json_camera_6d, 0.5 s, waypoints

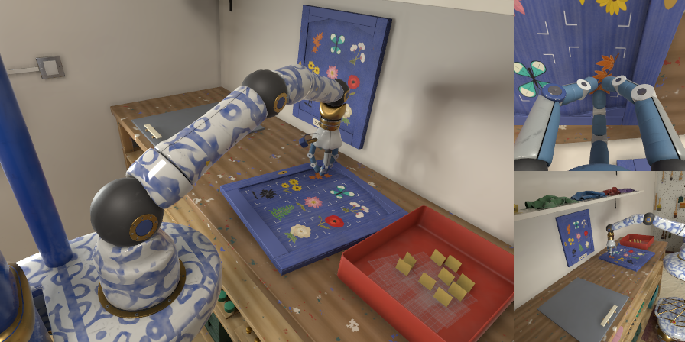R 206 -6 1053, -4 84 54, 2 -54 84, 8, tips 0 -11 147, 10 6 147, -11 6 147. Base. Camera 593, 3 -85 -53
{"arm": {"position": [0.206, -0.006, 1.053], "rotation": [-0.999, -0.043, -0.009, 0.016, -0.543, 0.840], "gripper": 0.008, "thumb": [0.000, -0.011, 0.147], "index": [0.010, 0.006, 0.147], "middle": [-0.011, 0.006, 0.147]}, "base": [0.000, 0.000, 0.000]}

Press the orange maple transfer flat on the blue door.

{"arm": {"position": [0.185, -0.008, 1.058], "rotation": [-0.988, 0.024, -0.150, -0.129, -0.649, 0.750], "gripper": 0.008, "thumb": [0.000, -0.011, 0.146], "index": [0.010, 0.006, 0.147], "middle": [-0.010, 0.006, 0.146]}, "base": [0.000, 0.000, 0.000]}
